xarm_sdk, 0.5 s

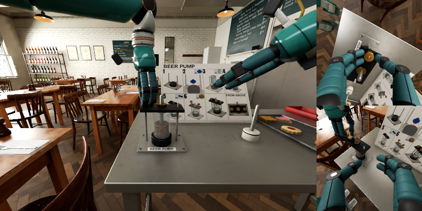R 470 -156 210, 59 54 -60, 68 -74 0, 34, tips 0 -26 146, 12 24 147, -12 25 147. L 541 39 145, -1 0 -100, 92 39 -1, 24, tips 0 21 145, 12 -19 146, -12 -20 146. Base. Head 0 17. Camera 202 0 235, 96 0 -29, 0 -100 0
right.set_servo_cartesian([470.3, -156.2, 209.9, 180.0, -53.2, 42.6])
right.set_gripper_position(227)
right.move_thumb(0.0, -26.1, 145.7)
right.move_index(11.5, 24.4, 146.8)
right.move_middle(-11.5, 24.9, 146.6)
left.set_servo_cartesian([540.9, 38.9, 144.6, -179.3, -0.2, 112.9])
left.set_gripper_position(159)
left.move_thumb(0.0, 21.2, 145.3)
left.move_index(11.5, -19.2, 146.0)
left.move_middle(-11.5, -19.6, 146.3)
base.move(0.0, 0.0, 0.0)
head.move(-0.1, 17.2)

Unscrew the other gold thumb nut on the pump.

right.set_servo_cartesian([470.2, -156.3, 210.1, 179.9, -53.2, 42.6])
right.move_thumb(0.0, -26.6, 145.6)
right.move_index(11.5, 23.9, 146.6)
right.move_middle(-11.5, 25.0, 146.5)
left.set_servo_cartesian([541.0, 37.7, 151.6, -179.7, 0.5, 45.1])
left.set_gripper_position(176)
left.move_thumb(0.0, 22.2, 145.3)
left.move_index(11.5, -21.3, 146.0)
left.move_middle(-11.5, -20.8, 146.3)
base.move(-0.1, 0.0, 0.0)
